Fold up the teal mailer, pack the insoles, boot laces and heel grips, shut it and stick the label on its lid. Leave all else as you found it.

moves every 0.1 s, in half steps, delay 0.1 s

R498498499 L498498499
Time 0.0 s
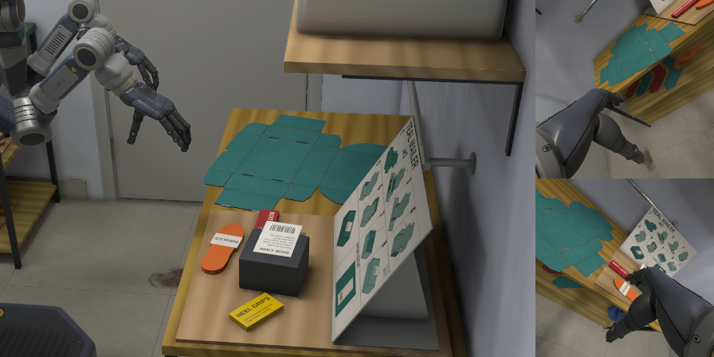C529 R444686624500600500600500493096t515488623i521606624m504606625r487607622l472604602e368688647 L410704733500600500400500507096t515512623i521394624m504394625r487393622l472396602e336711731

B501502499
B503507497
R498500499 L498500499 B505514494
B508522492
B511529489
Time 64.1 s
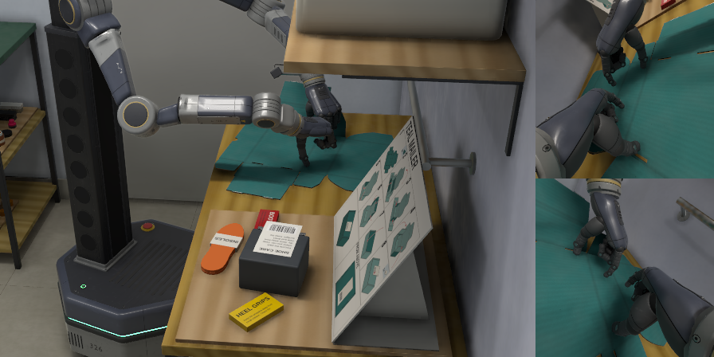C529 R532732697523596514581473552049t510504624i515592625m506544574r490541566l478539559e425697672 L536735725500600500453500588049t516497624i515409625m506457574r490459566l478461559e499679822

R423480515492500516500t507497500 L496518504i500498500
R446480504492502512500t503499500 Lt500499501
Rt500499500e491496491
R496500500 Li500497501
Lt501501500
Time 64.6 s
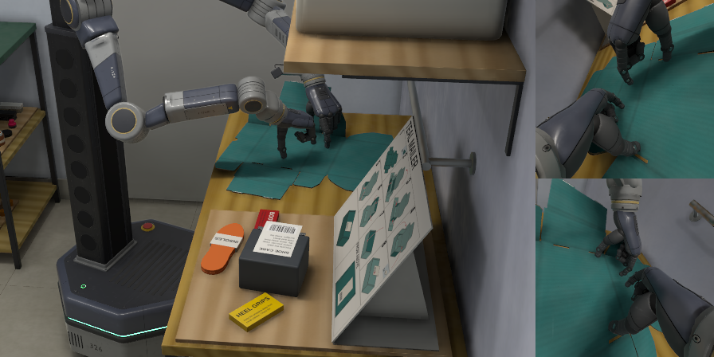C529 R522729699515598509583483553052t516501624i515592625m506544574r490541566l478539559e419699671 L536735725500600500453500588049t516497625i515409625m506457574r490459566l478461559e499679822

Lt501501500
Li500496499
Lt501502500i500496499
Li500495499
Lt501503500
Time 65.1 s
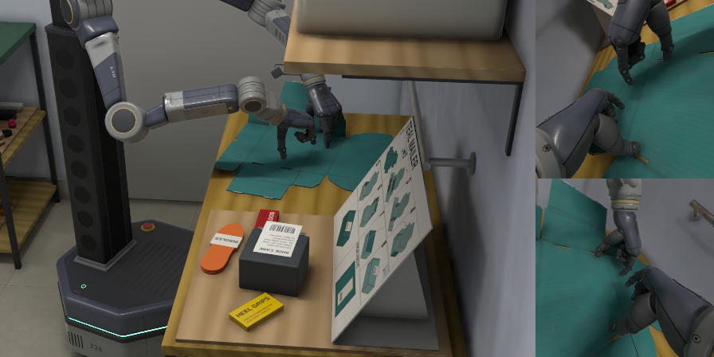C529 R521729699515598509583483553052t515501625i515592625m506544574r490541566l478539559e419699670 L536735725500600499453501588049t516497625i515409626m506457574r490459566l478461559e499679822

R500500500
Li500500499
hold
Li500501500
Lt501503500
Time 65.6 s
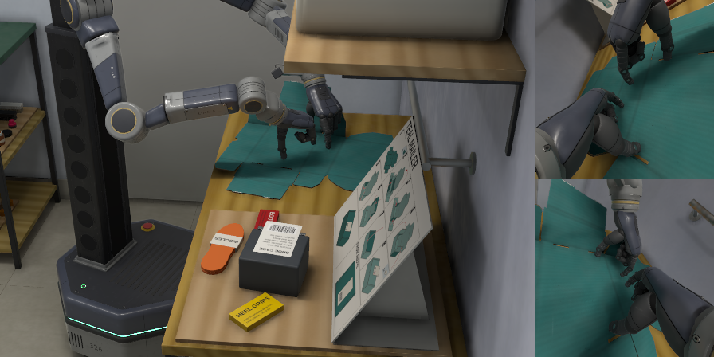C529 R521729699515598509583483553052t515501625i515592625m506544574r490541566l478539559e419699670 L536735725500600500453500588052t516498624i515406625m506457574r490459566l478461559e499679822

L495518506i500502501
hold
Li500502500
Li500502500
hold
Li500503501
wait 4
Li500503500
Lt500502500
hold
Li501504500
hold
hold
hold
Li501504501
hold
Li501505501
hold
R501500498
R508500466499500502500 Lt499502499
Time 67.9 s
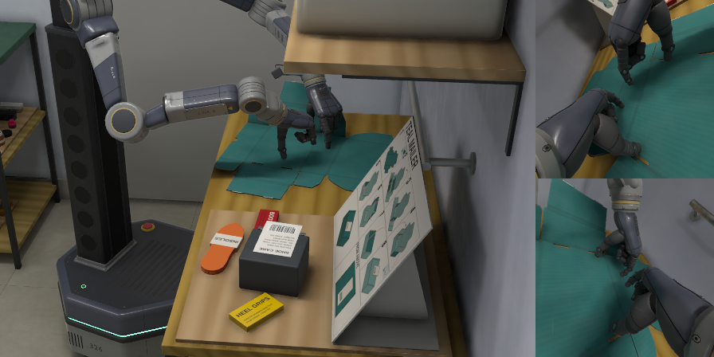C529 R521729699515598509583483553052t515501625i515592625m506544574r490541566l478539559e419699670 L536735724500600500453500588052t516499625i515407625m506457574r490459566l478461559e499679822

R520502425497500505500 Li500505501
R523508402496500507500
R519514400
R514522402499500502500
R510530404 Lt500501500
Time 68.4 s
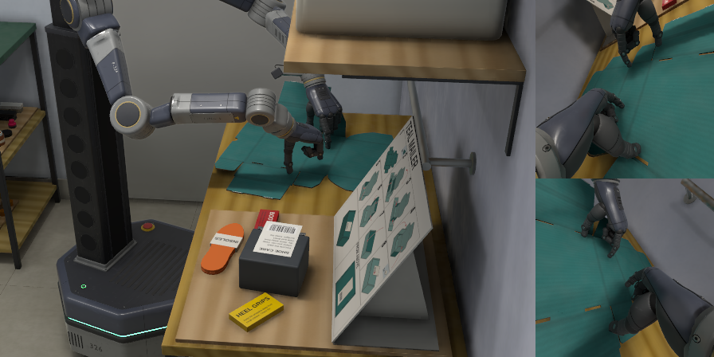C529 R526732677511599508583487554052t515501625i515592625m506544574r490541566l478539559e425691665 L536735724501600499453501588052t516500624i515408626m506457574r490459566l478461559e499679822

R505528440
R503526481497500501500
R500534500t495499500
R497540505 Lt500502501i501505500
R498542508t494500500
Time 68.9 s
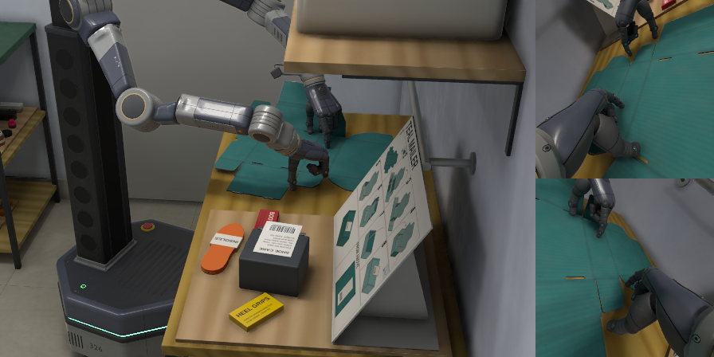C529 R528734667510599506584488553052t519501624i515592625m506544574r490541566l478539559e429688664 L536735725501600499453501588050t516498624i515407626m506457574r490459566l478461559e499679822

R497542510t494501500 Lt500503501
R496540512t494503500 Lt500504500
R497540514t495506500 Li500502500
R497538514 Lt500505499
R498538517t497510501 Li500501500
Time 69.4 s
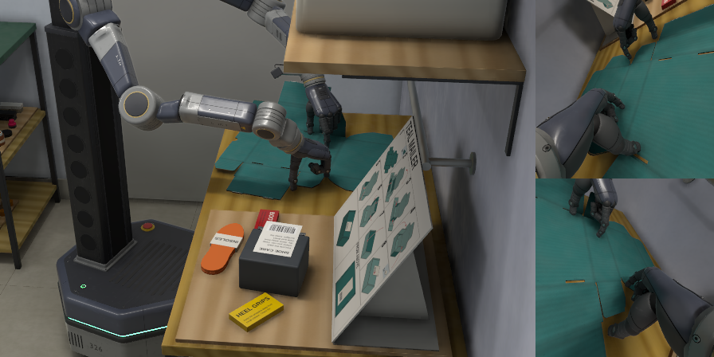C529 R529735669507600504584491553058t514495623i515592625m506544574r490541566l478539559e430687665 L536735725500600500453500588049t516497625i515410625m506457574r490459566l478461559e499679821

Rt498511501 Li500500501
Rt500513501 Lt501505499i500499500
Rt501516501
Rt502517501 Li500499500
Rt503519501
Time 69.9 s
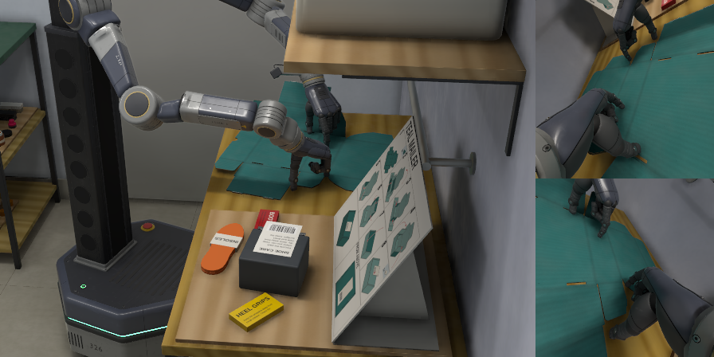C529 R529735670507600503584492553060t511493623i515592625m506544574r490541566l478539559e430688665 L535735725501600499453501588051t515499624i515410625m506457574r490459566l478461559e499679822

Rt503520501 Lt502503500i501498500
R499536511t504521501
Rt504522501
Rt505523500 Lt502503500i500498500
Rt505524500 Li500497500
Rt506525500 Lt502502500
Rt506525499
Rt506522499 Li500496500
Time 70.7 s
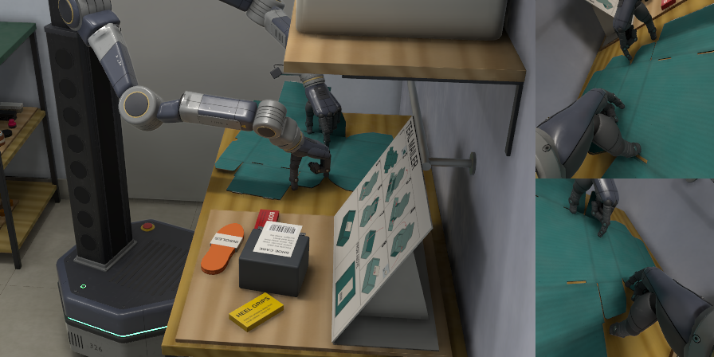C529 R528735669507600503584492554053t513500624i515592625m506544574r490541566l478539559e430687665 L535735725501600499453501588051t516499624i515409625m506457574r490459566l478461559e499679822

hold
Rt505516500
Rt504512500
Rt504509501
Rt503506502
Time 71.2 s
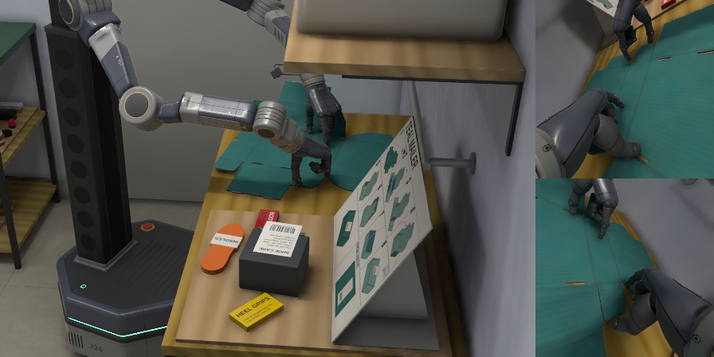C529 R529735670508600504584491554042t516511623i515592625m506544574r490541566l478539559e430688665 L536735725501600500453501588052t516499624i515407626m506457574r490459566l478461559e499679822

Rt503504502 Lt502501500
Rt503502502
Rt503500502
Rt503498502
Rt502497501 Li500499499
Rt502495501 Lt501501500i500500499
